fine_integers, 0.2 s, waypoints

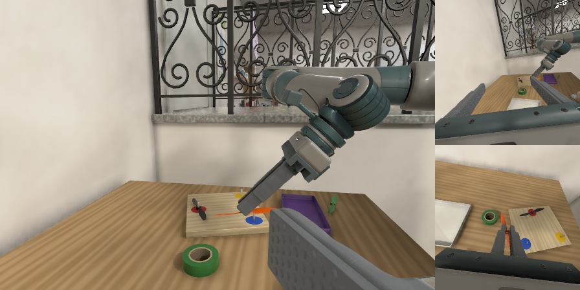R 591 -46 83, 68 -7 -73, -10 -99 0, 12. L 652 323 227, 29 -95 -7, -96 -29 -5, 128. Camera 606 381 277, 9 -98 -18, -100 -9 -1
59139,-4573,8295,28830,-1516,11465,1163,65216,32296,22657,14675,-11359,14168,12800

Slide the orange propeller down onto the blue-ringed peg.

57414,-4519,7721,28761,-1675,11324,2,65208,32277,22674,14682,-11379,14175,12800
